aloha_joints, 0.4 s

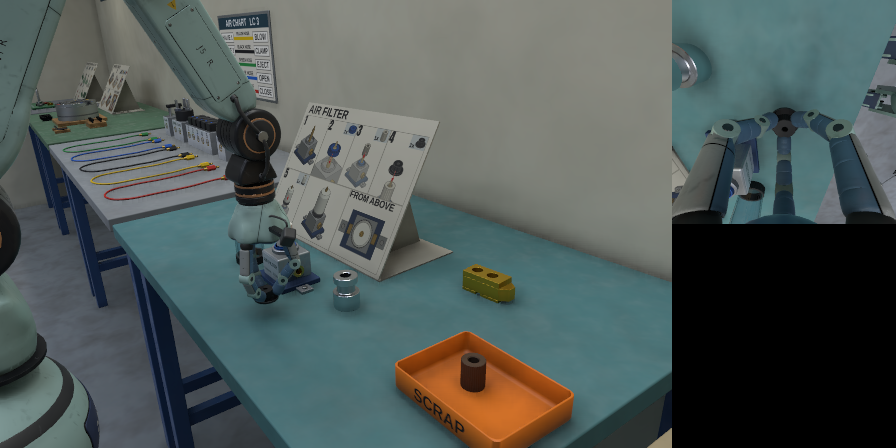R joints -1 11 131 0 28 -151, 331 7 46, 0 0 -100, -88 47 0, 20, tips 0 -17 146, 16 9 146, -16 10 146. Torso joints 205. Base. Camera 19 -712 439, 50 79 -35, 83 -55 -6
[-0.016, 0.188, 2.282, 0.004, 0.488, -2.642, 0.14, 0.000, -0.017, 0.146, 0.016, 0.009, 0.146, -0.016, 0.010, 0.146, 0.205, 0.000, 0.000, 0.000]

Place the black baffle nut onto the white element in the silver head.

[-0.057, 0.008, 2.165, -0.014, 0.788, -2.839, 0.03, 0.000, -0.002, 0.139, -0.004, -0.002, 0.135, 0.001, 0.000, 0.136, 0.205, 0.000, 0.000, 0.000]
